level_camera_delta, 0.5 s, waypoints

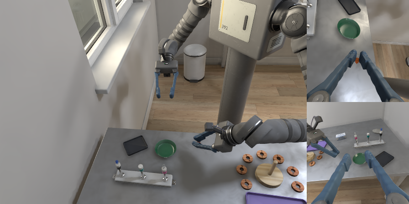R -6 594 704, -11 35 -93, -99 0 12, 38. L 108 704 530, -58 70 42, 36 -25 90, 8. Camera 1583, -6 67 74, 100 9 0

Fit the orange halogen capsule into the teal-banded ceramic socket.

R500500500 L487429493544448467492
